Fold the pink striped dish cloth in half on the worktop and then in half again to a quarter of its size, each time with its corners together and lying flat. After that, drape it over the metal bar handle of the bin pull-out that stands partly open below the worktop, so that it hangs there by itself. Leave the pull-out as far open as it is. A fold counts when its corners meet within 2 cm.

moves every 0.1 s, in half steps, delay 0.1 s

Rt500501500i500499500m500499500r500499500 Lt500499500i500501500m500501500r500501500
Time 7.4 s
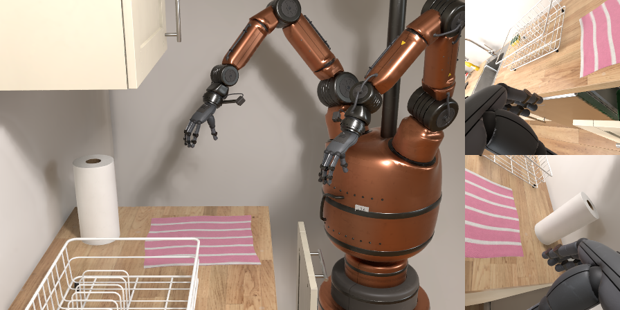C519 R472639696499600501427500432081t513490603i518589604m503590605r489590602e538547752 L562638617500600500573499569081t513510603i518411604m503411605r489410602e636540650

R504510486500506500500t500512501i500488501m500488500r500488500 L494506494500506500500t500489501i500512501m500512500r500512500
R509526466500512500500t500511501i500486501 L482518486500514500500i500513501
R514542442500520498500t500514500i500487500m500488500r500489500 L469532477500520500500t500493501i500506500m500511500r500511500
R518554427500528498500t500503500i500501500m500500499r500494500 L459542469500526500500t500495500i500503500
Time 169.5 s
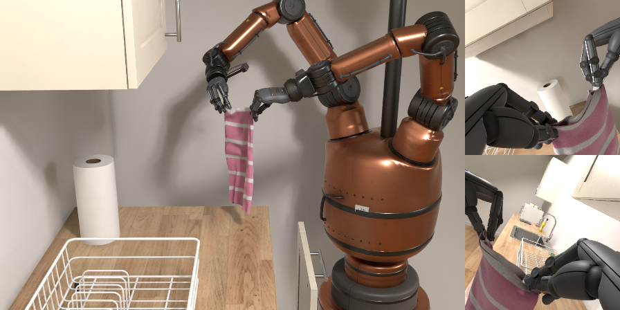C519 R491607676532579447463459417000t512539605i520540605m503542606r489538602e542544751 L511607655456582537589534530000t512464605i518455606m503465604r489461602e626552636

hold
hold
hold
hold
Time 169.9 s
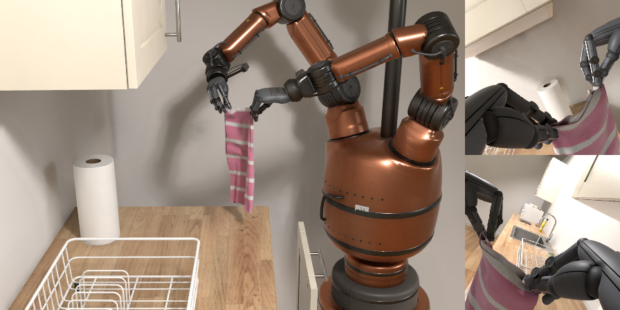C519 R491607676532579447463459417000t512539605i520540605m503542606r489538602e542544751 L511607655456582537589534530000t512464605i518455606m503465604r489461602e626552636

hold
hold
hold
hold
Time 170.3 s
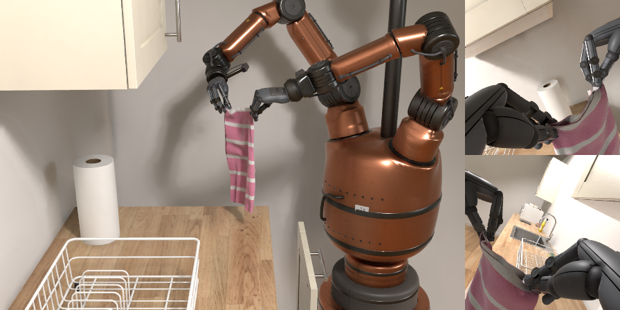C519 R491607676532579447463459417000t512539605i520540605m503542606r489538602e542544751 L511607655456582537589535530000t512464605i518455606m503465604r489461602e626552636

hold
hold
hold
hold
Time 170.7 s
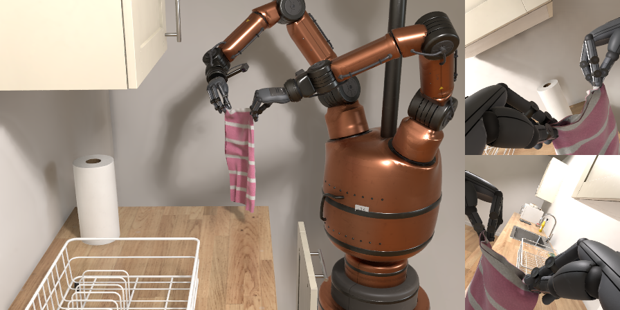C519 R491607676532579447463459417000t512539605i520540605m503542606r489538602e542545751 L511607655456582537589534530000t512464605i518455606m503465604r489461602e626552636

hold
hold
hold
hold
hold
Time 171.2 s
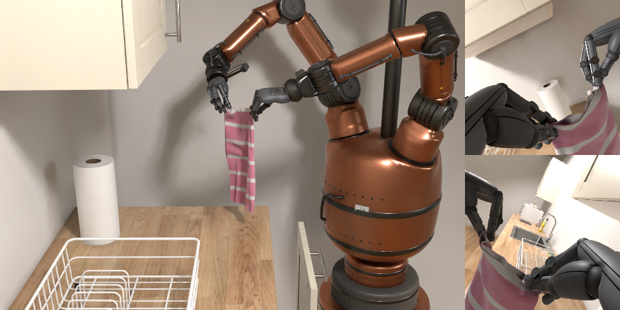C519 R491607676532579447463459417000t512539605i520540605m503542606r489538602e542544751 L511607655456582537589535530000t512463605i518454606m503465604r489461602e626552636

hold
hold
hold
hold
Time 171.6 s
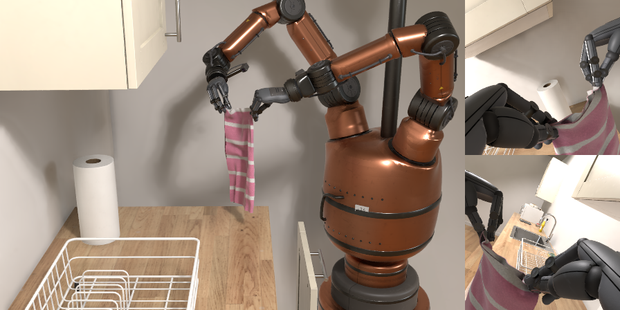C519 R491607676532579447463459417000t512539605i520540605m503542606r489538602e542544751 L511607655456582537589535530000t512464605i518455606m503465603r489461602e626552636

hold
hold
hold
hold
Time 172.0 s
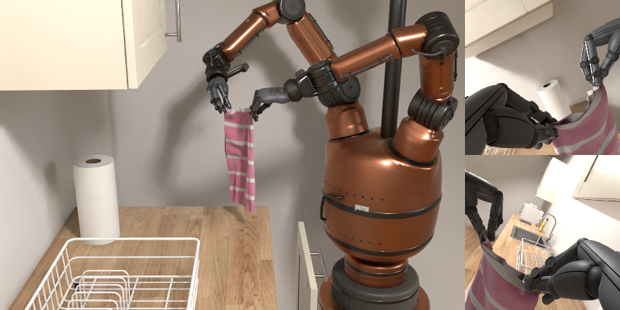C519 R491607676532579447463459417000t512539605i520540605m503542606r489538602e542544751 L511607655456582537589535530000t512463605i518455606m503465603r489461602e626552636

hold
hold
L500498500
hold
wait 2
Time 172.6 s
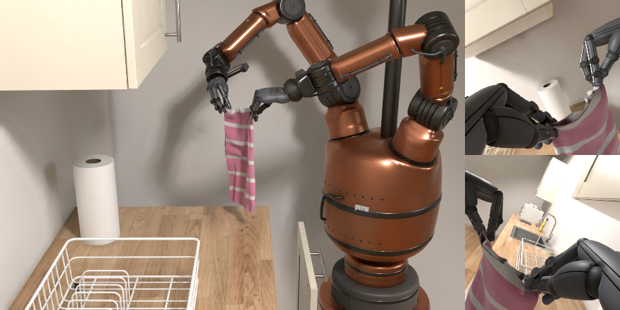C519 R491607676532579447463459417000t512539605i520540605m503542606r489538602e542544751 L511607655456582537589534530000t512463605i518455606m503465603r489461602e626552636

hold
hold
hold
hold
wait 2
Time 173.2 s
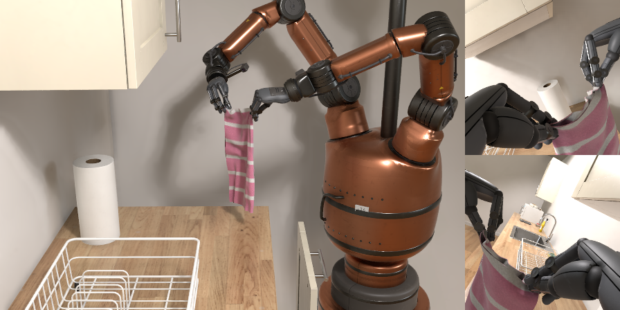C519 R491607676532579447463459417000t512539605i520540605m503542606r489538602e542544751 L511607655456582537589534530000t512463605i518455606m503465603r489461602e626552636

R506500508506508492500 L508502506506492496500
R510502514512514486500 L514502512512482492500
R514502518514518484500 L516502516516478490500
R512504518514520484500 L516504516516478490500e507482524
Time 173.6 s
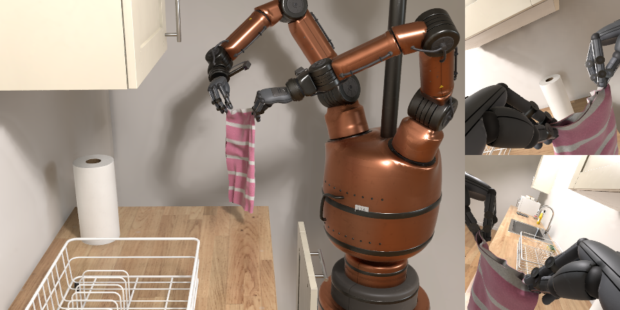C519 R492608678534579449454467418000t512539605i520540605m503542606r489538602e544543753 L513607656456581538587529539000t512463605i518455606m503465603r489461602e627550638

R512504518514520484500 L516504514516478488500e507482524
R512504518516520484500 L516504514516478488500e505482526
R512504518516520482500 L516504516516478488500
R512504518516520482500 L518506516514478488500
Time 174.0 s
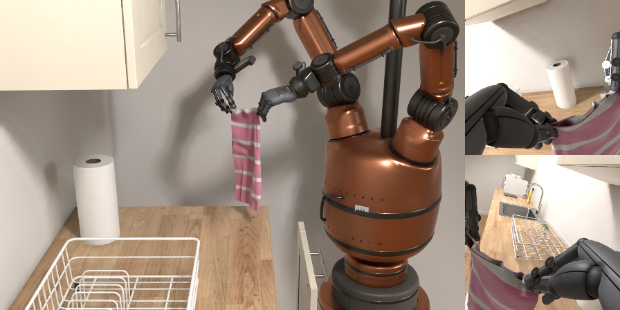C519 R495609682536580452438482423000t512540605i521540605m503542606r489538602e549541756 L517608659457581540581515556000t512463605i518455606m503465603r489461602e628546643

R512502516514518484500 L516504514514480490500
R510504514512516488500 L512504512512482492500
R506502508506510494500 L508502508508490494500
L504500502502496498500
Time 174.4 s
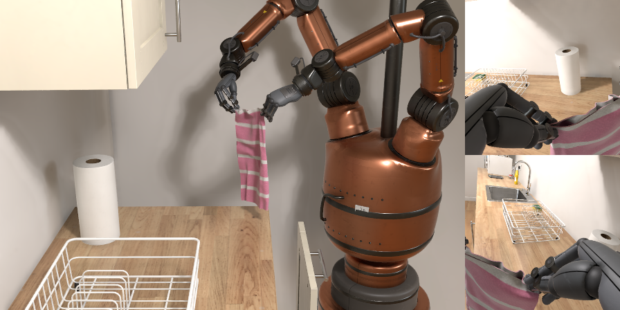C519 R498610685539580454428496431000t512540604i520540605m503542606r489538602e553539760 L520609662457580542573504568000t512463605i518455606m503465603r489461602e629544647

hold
hold
hold
hold
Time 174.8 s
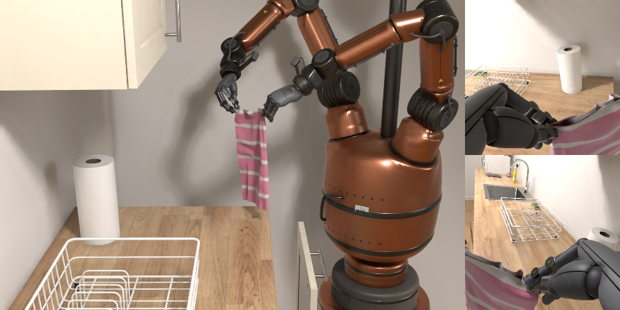C519 R498610685539580454427496431000t512540604i520540605m503542606r489538602e554539760 L520609662457580542573503569000t512463605i518455606m503465603r489461602e629544647

hold
hold
hold
hold
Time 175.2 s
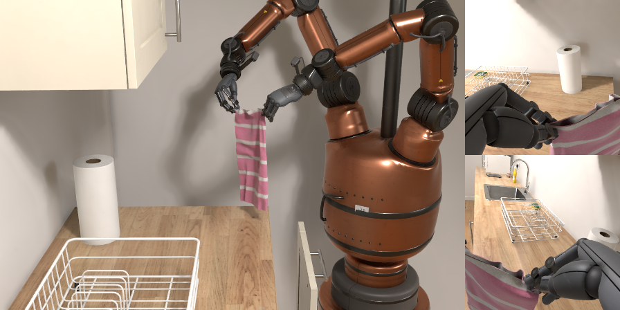C519 R498610685539580454427496431000t512540604i520540605m503542606r489538602e554539760 L520609662457580542573503569000t512463605i518455606m503465603r489461602e629544647

hold
hold
hold
hold
hold
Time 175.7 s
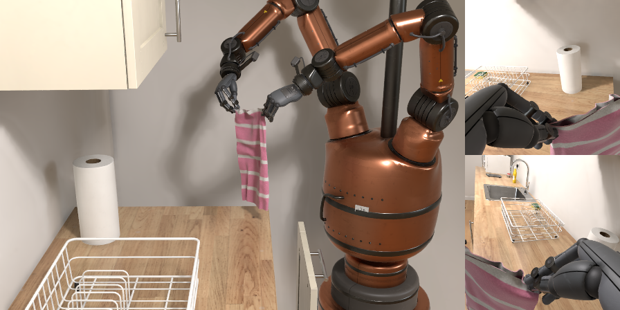C519 R498610685539580454427496431000t512540604i520540605m503542606r489538602e554539760 L520609662457580542573503569000t512463605i518455606m503465603r489461602e629544647

hold
hold
hold
R484514484502500498500 L482512484502500498500
R465528467504500496500 L465528467504500498500
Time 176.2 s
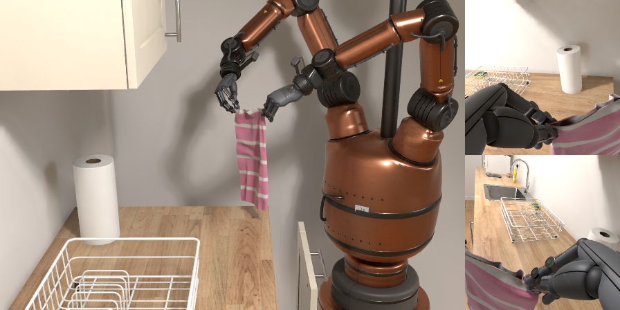C519 R498610685539580454427496431000t512540604i520540605m503542606r489538602e554539760 L520609662457580542573503569000t512463605i518455606m503465603r489461602e629544647

R451540451504500494500 L451542451504500496500
R447546447504500496500 L445546445504500496500
R449550449504500496500 L447548447504500496500
R449552449 L451550449504500498500
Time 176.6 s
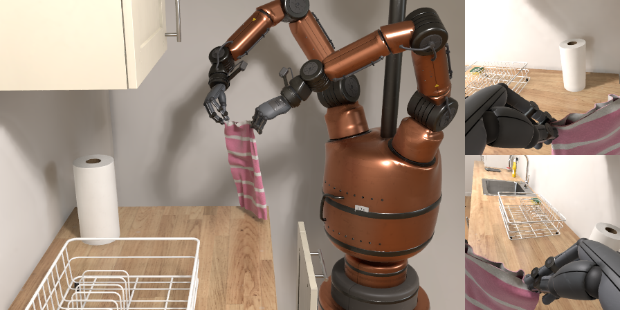C519 R490616678542580456428500431000t512540604i520540605m503542606r489538602e543544748 L512616655459580543573500569000t512463605i518455606m503465603r489461602e619551640

R449554451502502498500 L451552449502500498500
R451556451502502498500 L451556451
R453558453 L451558453
R455558455 L453558455
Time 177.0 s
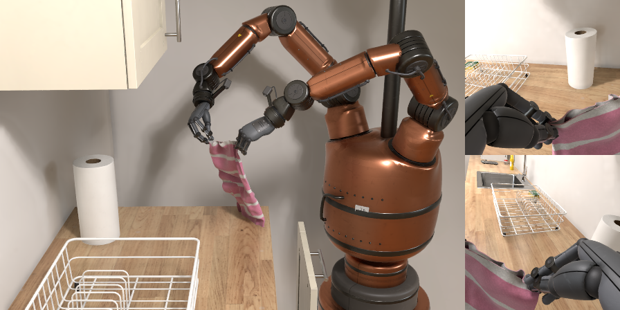C519 R477629666544580458428503431000t512540604i520540605m503542606r489538602e532554735 L499629643461580546573496568000t512463605i518455606m503466603r489461602e608565632

R457558459 L457558457
R459556461496500502500 L461556459498498502500
R463556465496502504500 L463554463496498506500
R465552469494502506500 L465552467494500506500
